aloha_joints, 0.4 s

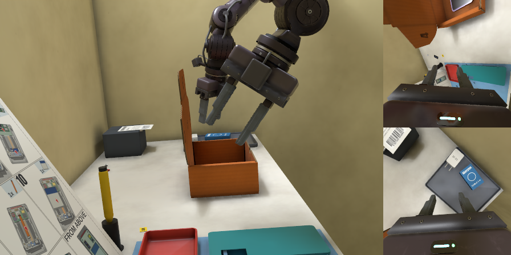R joints 14 72 -54 93 -39 -33 136, 381 -456 97, 20 -21 -96, -69 -72 1, 57. L joints 70 18 -123 110 -54 -67 65, 371 48 160, 59 -1 -81, -76 35 -55, 48. Torso joints 943. Base. Camera 417 639 278, 2 -98 -19, -100 0 -8
[1.219, 0.316, -2.148, 1.919, -0.943, -1.165, 1.127, 0.44, 0.242, 1.253, -0.941, 1.627, -0.687, -0.577, 2.366, 0.51, 0.943, 0.000, 0.000, 0.000]

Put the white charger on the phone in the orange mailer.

[1.219, 0.316, -2.149, 1.921, -0.943, -1.168, 1.128, 0.44, 0.397, 1.004, -0.780, 1.126, -0.909, -0.653, 2.698, 0.50, 0.943, 0.000, 0.000, -0.001]
